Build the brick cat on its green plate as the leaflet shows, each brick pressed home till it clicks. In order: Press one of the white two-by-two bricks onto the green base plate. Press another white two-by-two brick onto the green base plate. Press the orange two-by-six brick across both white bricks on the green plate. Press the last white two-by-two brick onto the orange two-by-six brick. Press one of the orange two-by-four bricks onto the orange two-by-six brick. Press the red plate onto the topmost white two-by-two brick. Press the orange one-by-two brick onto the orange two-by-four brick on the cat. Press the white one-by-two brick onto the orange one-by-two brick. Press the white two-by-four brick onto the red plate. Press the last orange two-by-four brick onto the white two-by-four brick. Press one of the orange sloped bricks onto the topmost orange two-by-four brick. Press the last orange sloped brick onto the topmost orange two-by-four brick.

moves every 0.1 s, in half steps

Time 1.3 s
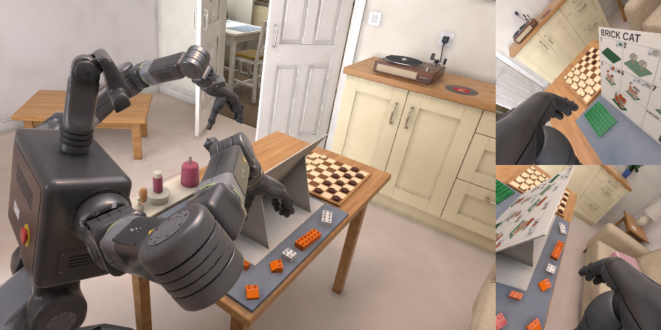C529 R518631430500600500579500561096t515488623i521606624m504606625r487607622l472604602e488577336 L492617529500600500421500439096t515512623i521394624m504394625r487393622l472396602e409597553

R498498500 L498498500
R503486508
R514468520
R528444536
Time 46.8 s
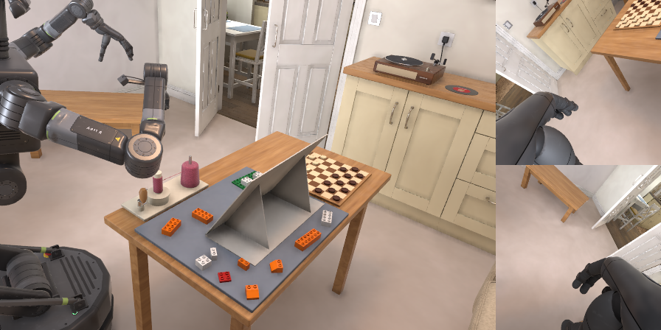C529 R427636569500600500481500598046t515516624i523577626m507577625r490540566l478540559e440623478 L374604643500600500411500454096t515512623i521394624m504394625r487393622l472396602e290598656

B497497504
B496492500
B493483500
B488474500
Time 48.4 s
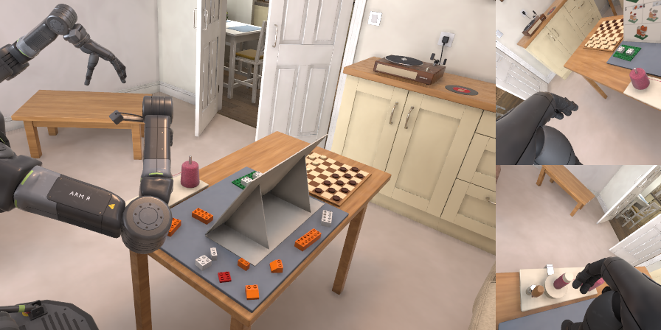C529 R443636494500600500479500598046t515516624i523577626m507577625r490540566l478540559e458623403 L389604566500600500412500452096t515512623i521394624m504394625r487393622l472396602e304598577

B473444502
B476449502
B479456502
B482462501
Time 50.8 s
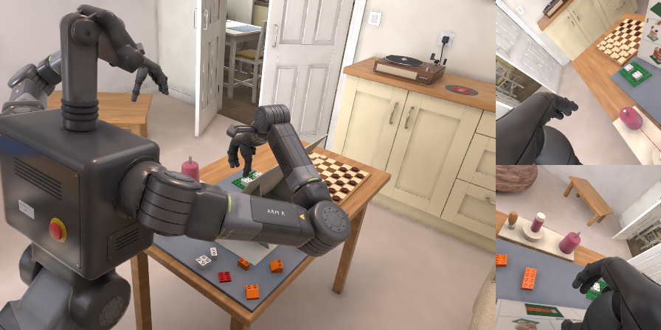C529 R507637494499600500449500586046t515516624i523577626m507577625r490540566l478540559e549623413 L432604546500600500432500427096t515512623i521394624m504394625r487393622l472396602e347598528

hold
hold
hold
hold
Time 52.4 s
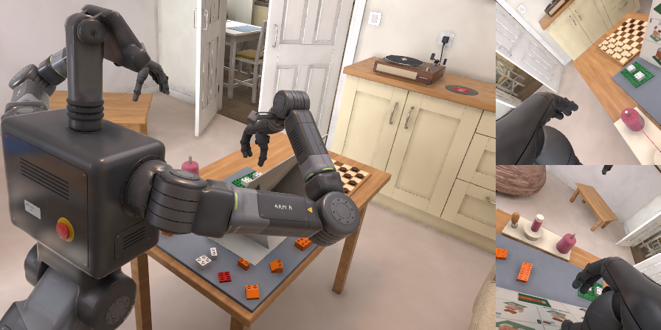C529 R517625493500600500441500581046t515516624i523577626m507577625r490540566l478540559e553617413 L432604546500600500433500426096t515512623i521394624m504394625r487393622l472396602e348598528

R586424475500484500500
R597446470500486500500
R605468465500486500500
R608498464500488500500
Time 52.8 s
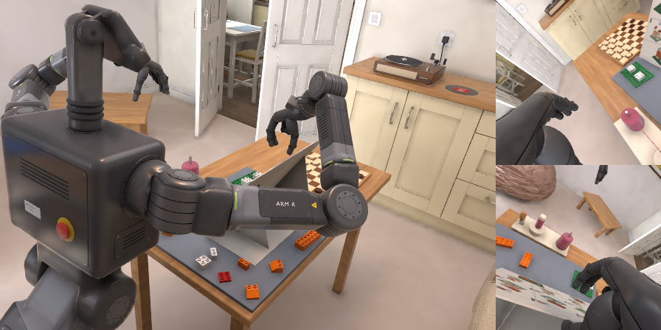C529 R536613488500600500433500575046t515516624i523577626m507577625r490540566l478540559e555611411 L432604546500600500433500426096t515512623i521394624m504394625r487393622l472396602e348598528

R605522467500490498500
R597552470500494498500
R582574476
R561596482
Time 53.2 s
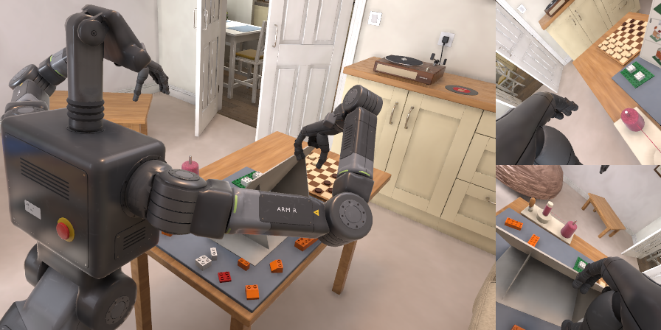C529 R555622483500600500430500571046t515516624i523577626m507577625r490540566l478540559e556613405 L432604546500600500433500426096t515512623i521394624m504394625r487393622l472396602e348598528

R542606489e496534467
R527614493e494536469
R517614494500498500500
R511616495
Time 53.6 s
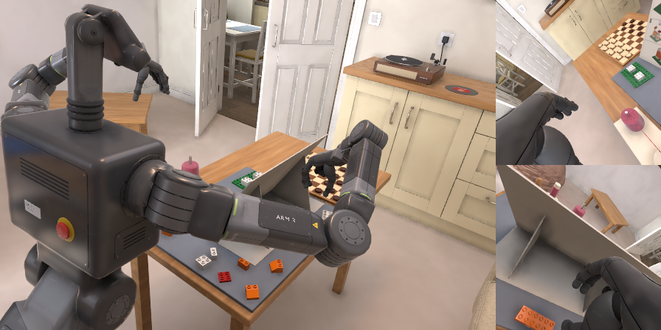C529 R561644481500600500429500571046t515516624i523577626m507577625r490540566l478540559e555621399 L432604546500600500433500426096t515512623i521394624m504394625r487393622l472396602e348598528

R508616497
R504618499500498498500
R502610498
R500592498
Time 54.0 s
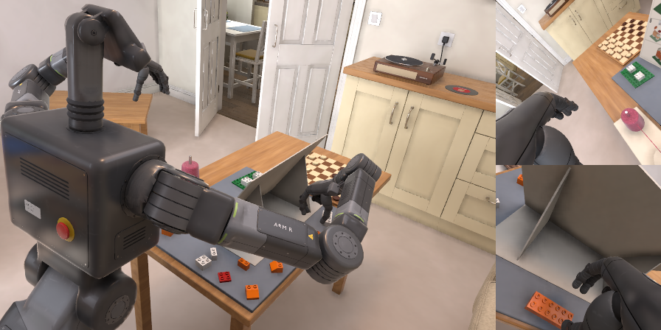C529 R563668481500600500429500570046t515516624i523577626m507577625r490540566l478540559e552629397 L432604546500600500433500426096t515512623i521394624m504394625r487393622l472396602e348598528

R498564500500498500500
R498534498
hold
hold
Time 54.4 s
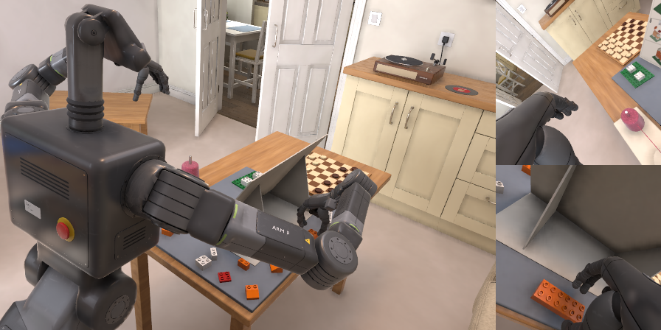C529 R563677481500600500428500569046t515516624i523577626m507577625r490540566l478540559e550632397 L432604546500600500433500426096t515512623i521394624m504394625r487393622l472396602e348598528

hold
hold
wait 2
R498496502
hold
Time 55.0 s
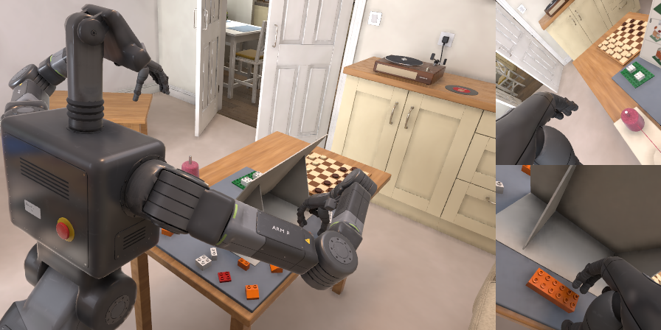C529 R563676481500600500428500569046t515516624i523577626m507577625r490540566l478540559e551632397 L432604546500600500433500426096t515512623i521394624m504394625r487393622l472396602e348598528

hold
hold
R467498494502502500500
R439498488e502502458
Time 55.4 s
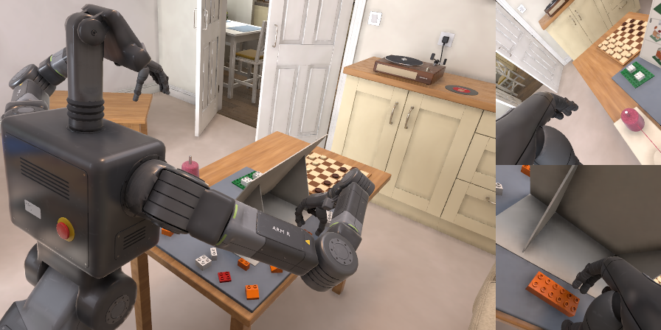C529 R561676481500600500428500570046t515516624i523577626m507577625r490540566l478540559e550633397 L432604546500600500433500426096t515512623i521394624m504394625r487393622l472396602e348598528

R443498486
R475496493
hold
hold
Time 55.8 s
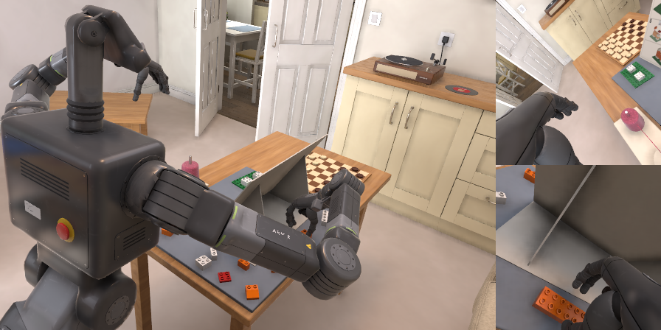C529 R554676479500600500429500570046t515516624i523577626m507577625r490540566l478540559e551633392 L432604546500600500433500426096t515512623i521394624m504394625r487393622l472396602e349598528

hold
hold
R500518500500502500500
R500540500
R500550498
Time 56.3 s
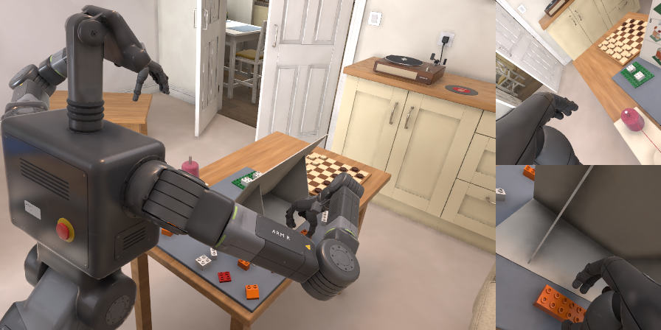C529 R554680480500600500429500571046t515516624i523577626m507577625r490540566l478540559e550634392 L432604546500600500433500426096t515512623i521394624m504394625r487393622l472396602e349598528

R500540498
R500522498
R498508500
hold
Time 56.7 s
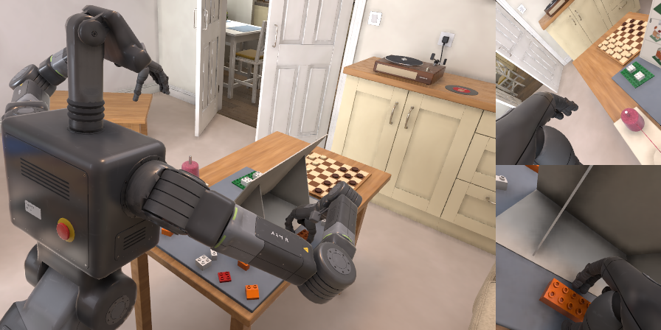C529 R555686480500600500429500571046t515516624i523577626m507577625r490540566l478540559e549636392 L432604546500600500433500426096t515512623i521394624m504394625r487393622l472396602e349598528

hold
hold
Rt500505500i500494500m500495500
hold
Rt500505500i500494500
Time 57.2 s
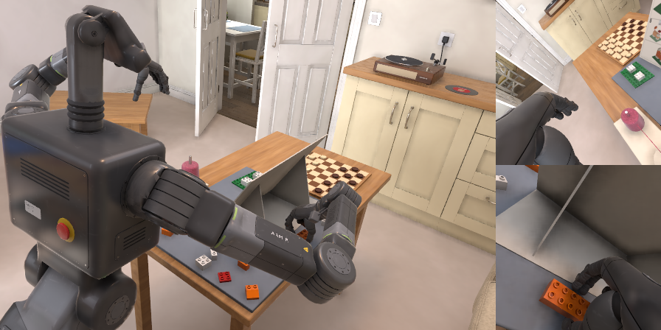C529 R554686480500600500429500571039t515519624i523573626m507574625r490540566l478540559e549636392 L432604546500600500433500426096t515512623i521394624m504394625r487393622l472396602e349598528

Rt500504500i500494500m500495500
R500498498t500504500i500494500
Rt500504500i500494500m500496500
Rt500504500i500494500m500495500
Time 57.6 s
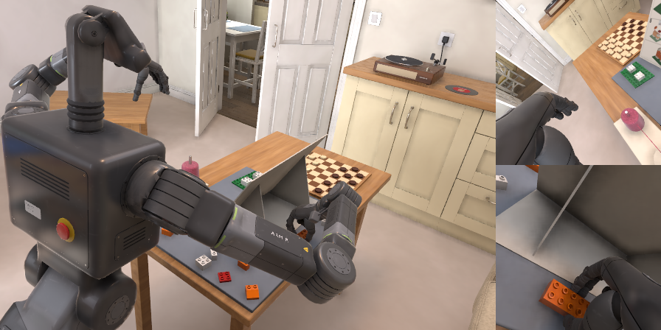C529 R555686480500600500429500571031t515523625i523568626m507569625r490540566l478540559e549636392 L432604546500600500433500426096t515512623i521394624m504394625r487393622l472396602e349598528

Rt500499500i500499499
Rt500501500i500497499m499500500
Rt500507499i500496499m500500499r500500499
Rt501513498i500494499m500498499r500500497l501500498
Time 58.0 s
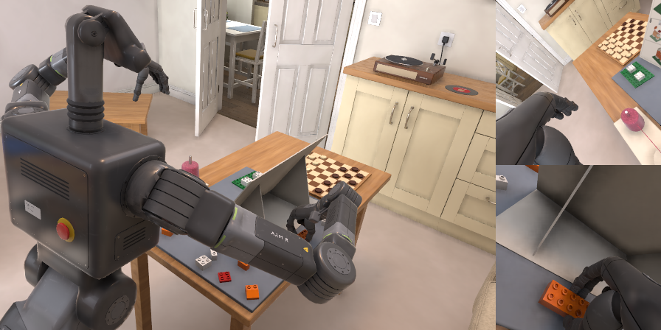C529 R555686480500600500429500571029t515523625i524566626m506567625r490540566l478540559e549636392 L432604546500600500433500426096t515512623i521394624m504394625r487393622l472396602e349598528

Rt501515496i499493498m500495498
R498484500500502500500t501513497i499492498r500500497l501500497
R498458500500508500500i499491498m500494498r500500497
R500442498500518498500r500500497l500500498
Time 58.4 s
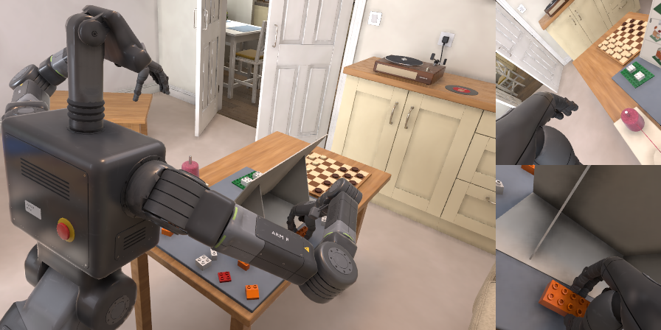C529 R554681480500600500432500573027t515524624i525566626m507567625r490540562l479540556e550635392 L432604546500600500433500426096t515512623i521394624m504394625r487393622l472396602e349598528

R501448496500530498500r500500497l500500498
R498456498500538500500
R498454498500542500500t502513497i498492498r500501497l500501498
R498448500500538500500
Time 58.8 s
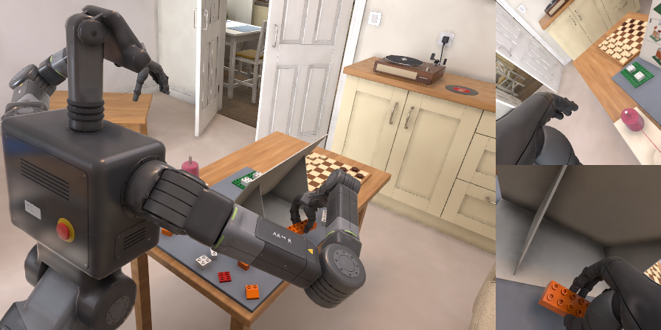C529 R555672479501600500452500588027t515524624i524565626m507567625r490540559l479540554e551631386 L432604546500600500433500426096t515512623i521394624m504394625r487393622l472396602e349598528

R498446500500530500500r500501497l500501498
R498454502500520500500
R498474500t502513497r500501498l500501498
hold
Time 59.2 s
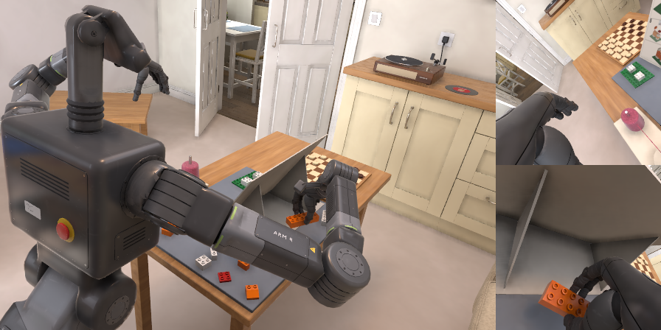C529 R554665480501600500463501593027t515524624i524566626m507567625r490541557l478541552e552628383 L432604546500600500433500426096t515512623i521394624m504394625r487393622l472396602e349598528

hold
Rt502513497r499502499
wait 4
B499502498
B495507491
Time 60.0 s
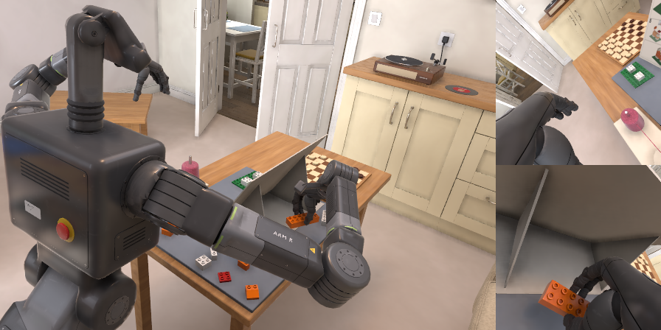C529 R554666479500600500463500593027t515524624i524566626m507567625r490543556l478542551e552628383 L432604546500600500433500426096t515512623i521394624m504394625r487393622l472396602e348598528

B490514481
R494496497 B485522469
B480530459
B476537451
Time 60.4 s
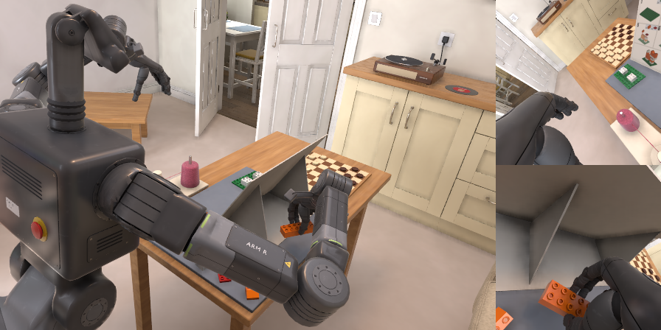C529 R548666466500600500472500596027t515524624i524566626m507567625r490543556l478542551e539628372 L433604544500600500426500433096t515512623i521394624m504394625r487393622l472396602e347598534

B472543442
B469548436
B467553430
B464558424
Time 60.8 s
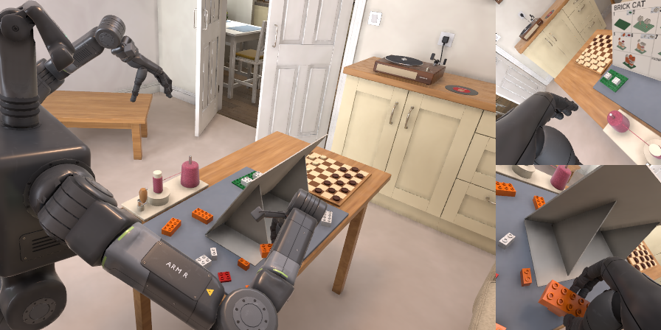C529 R531666442500600500491500600027t515524624i524566626m507567625r490543556l478542551e507628353 L433604541500600500415500448096t515512623i521394624m504394625r487393622l472396602e347598546

B463561419
B462562417
B462563416
B462562419
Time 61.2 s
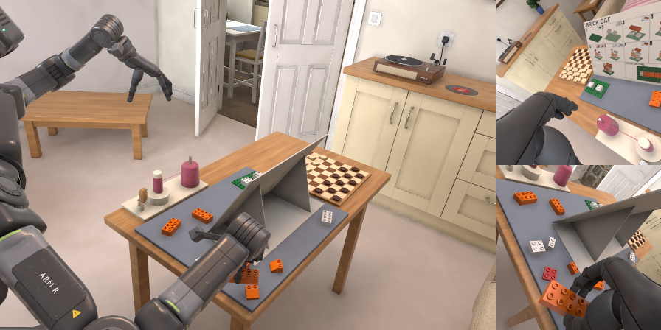C529 R504665417500600500514500599027t515524624i524566626m507567625r490543556l478542551e460628337 L432604536500600500405500470096t515512623i521394624m504394625r487393622l472396602e351598561

B462561420
B465557424
B467554428
B469549434
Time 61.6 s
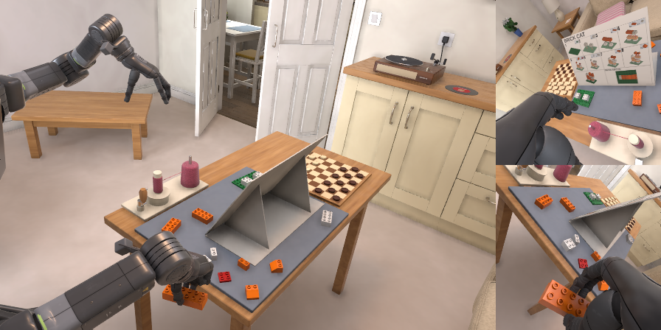C529 R475665400500600500536500593027t515524624i524566626m507567625r490543556l478542551e413628332 L431604533500600500400500491096t515512623i521394624m504394625r487393622l472396602e357598575

B472543442
B476537450
B480530459
B485522469
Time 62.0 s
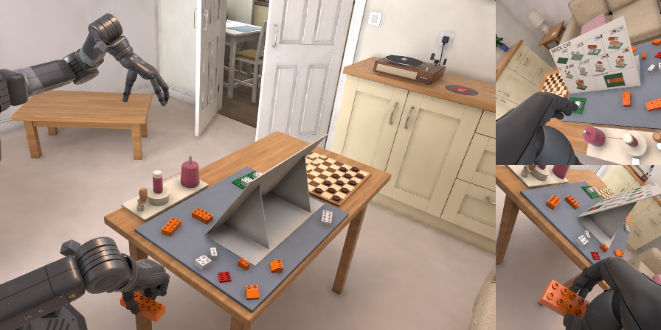C529 R457665394500600499547500588027t515524624i524566626m507567625r490543556l478542551e382628334 L430604531500600500400500504096t515512623i521394624m504394625r487393622l472396602e363598583

B490515479
B495508490
Rt503513497m499495499 B499504497
B502506497
